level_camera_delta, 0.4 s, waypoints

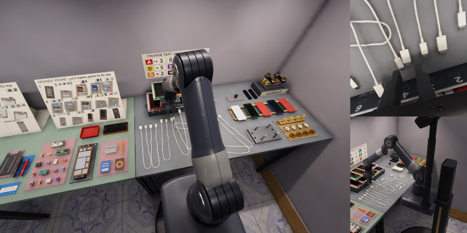R -26 680 559, 0 100 -1, -99 0 -15, 23. Base. Head -11 52. Camera 735, 0 79 61, 100 0 0

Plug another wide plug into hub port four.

R437500466500505500500 B500500500 E500500
